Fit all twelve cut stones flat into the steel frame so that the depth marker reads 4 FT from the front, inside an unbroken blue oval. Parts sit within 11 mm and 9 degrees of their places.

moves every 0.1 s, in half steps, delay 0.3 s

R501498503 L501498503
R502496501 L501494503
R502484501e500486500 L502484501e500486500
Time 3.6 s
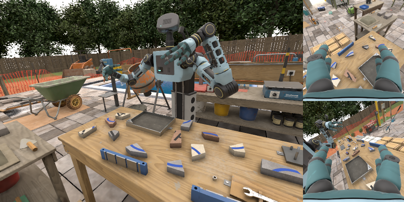C520 R430529496557507418424543450112t519434631i519566631m481566631r481434631e447560588 L522510414418550471469504595112t519566631i519434631m481434631r481566631e597552426

R502470501e501470498 L502470501e499472502
R501452503e500454500 L502454501e499456502
R503440503e496446498 L503440503e502440496
R503434503e494444498 L503434503e503434493
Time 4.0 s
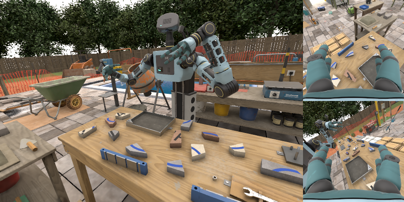C520 R430528496557507418424543450112t519434631i519566631m481566631r481434631e447560588 L522508414418550471469504595112t519566631i519434631m481434631r481566631e597551426

R502438501e496446498 L501438503e502438494
R502444501e499448497 L501444503e501444498
R502448501e501448498 L501448503e500450500
R501450503e500448500 L502448501e499450502
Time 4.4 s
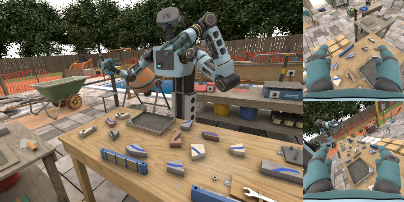C520 R430517496557507418424543450112t519434631i519566631m481566631r481434631e447551588 L522498414418550471469504595112t519566631i519434631m481434631r481566631e597542425

R501450503e500448500 L502450501e499452502
R501450503e500448500 L502448501e499450502
R501448503e501448498 L501448503e500448500
R501446503e501448498 L503446503e500448500
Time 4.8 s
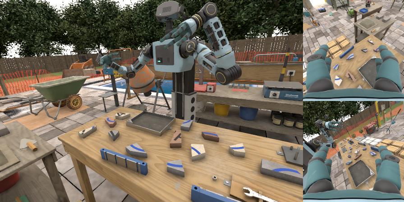C520 R430508496557507418424543450112t519434631i519566631m481566631r481434631e446542588 L522489414418550471469504595112t519566631i519434631m481434631r481566631e597533425

R502450501e501448498 L503450503e501452503
R502460501e504452502 L503460503e498464510
R504476502 L501476503
hold
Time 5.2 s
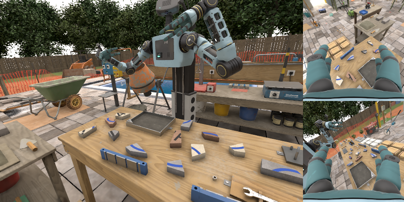C520 R430500496557507418424543450112t519434631i519566631m481566631r481434631e447533588 L522480414418550471469504595112t519566631i519434631m481434631r481566631e597524425

hold
hold
L502498501
R501498503
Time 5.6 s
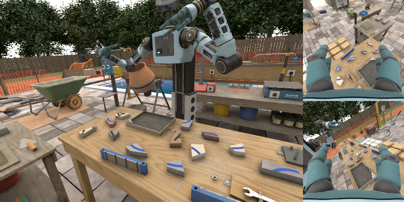C520 R430496496557507418424543450112t519434631i519566631m481566631r481434631e447527588 L522476414418550471469504595112t519566631i519434631m481434631r481566631e597519426

hold
B502500507
B505501522
B508501536
B508502538
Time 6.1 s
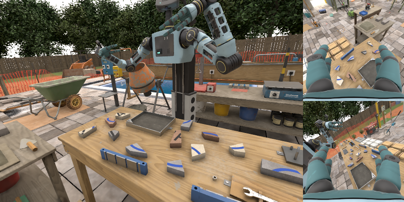C520 R430496496557507418424543450112t519434631i519566631m481566631r481434631e447527588 L522476414418550471469504595112t519566631i519434631m481434631r481566631e597519426

B506501527
B505501515
B511501518
B520503530
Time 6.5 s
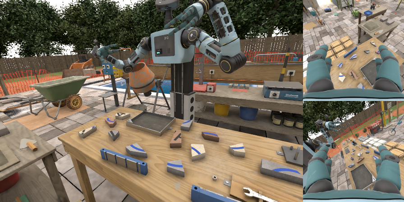C520 R431496485564507423429543444112t519434631i519566631m481566631r481434631e441527578 L530476410421550465461504592112t519566631i519434631m481434631r481566631e604519428

B525504539
B521504532
B512502517
B512501512
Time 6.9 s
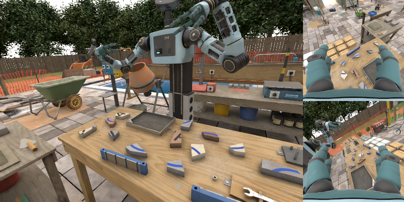C520 R433495475569507428432542440112t519434631i519566631m481566631r481434631e436527567 L537476408423549459456505589112t519566631i519434631m481434631r481566631e608519429

B521501520
B532502531
B536503534
B531502528
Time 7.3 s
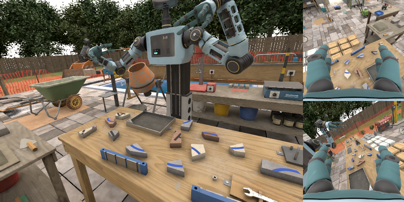C520 R432496459573507433437543436112t519434631i519566631m481566631r481434631e430527555 L540477398426550455450504586112t519566631i519434631m481434631r481566631e610519427

B517501515
hold
hold
hold
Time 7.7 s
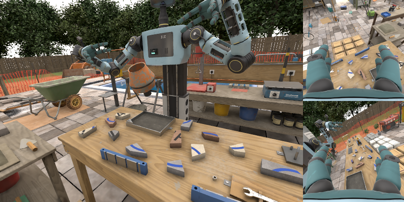C520 R430496440579507439443543430112t519434631i519566631m481566631r481434631e420527534 L542477388431550448442504582112t519566631i519434631m481434631r481566631e611519423

hold
hold
hold
hold
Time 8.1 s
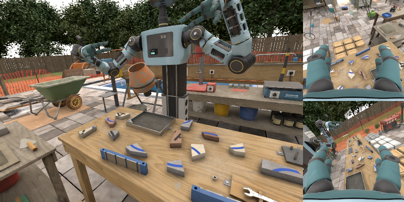C520 R432495441579507440443542430112t519434631i519566631m481566631r481434631e419527533 L545475391430549447442505581112t519566631i519434631m481434631r481566631e611519423

hold
hold
hold
hold
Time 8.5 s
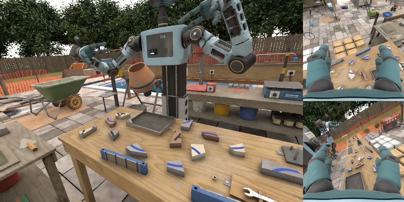C520 R430496438580507440443543430112t519434631i519566631m481566631r481434631e419527532 L543477387431550448442504581112t519566631i519434631m481434631r481566631e611519423

hold
R508520506501500509500t500501500 L509522493506494500500t500499500i500501500m500501500r500499500
R519542512501502518500i500499500m500499500r500501500 L521546487515488500500t500498500i500502500m500502500r500498500e501530529
R528572521503504529500t500505501i500493502m500493502r500507502 L533576477525478502500t500495502i500508503m500508503r500492503e512542555
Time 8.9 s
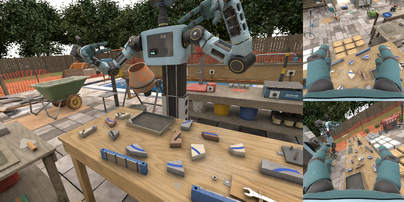C520 R431496439579507440443543430112t519434631i519566631m481566631r481434631e419527532 L544476389431550448442504581112t519566631i519434631m481434631r481566631e611519423

R533592525503504538500t500503500i500497500m500497500r500503500 L542598468532472501500t500497500i500504500m500504500r500496500e519544573
R535610530503502545500t500507502i500490503m500490503r500510503 L548618464536464502500t500493502i500511503m500511503r500489503e512552585
R535618534505500550500t500501499i500499499m500499499r500501499 L553628462537460500500t500498499i500501499m500501499r500499499
R532626537505500554500t500505501i500492502m500492502r500508502 L558634459537456500500t500495501i500507502m500507502r500493502
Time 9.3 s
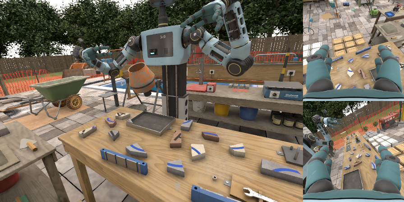C520 R433502440578514439439538431112t519436631i519564632m481564632r481436632e420528536 L546483386434553448437498578111t519564632i519436632m481436632r481564632e611523427

R529626540506500557500t500500499i500501498m500501498r500499498 L561634458537454500500t500487502i500521502m500521502r500479502
R524626545506498557500t500506501i500491501m500491501r500509501 L564632457534452501500t500498500i500503500m500503500r500497500
R523626549508496558500t500501499i500501498m500501498r500499498 L565632458532450501500t500490501i500515501m500515501r500485501
R517624553510496558500t500504501i500495501m500495501r500505501 L567630459530446500500t500505499i500492498m500492498r500508498
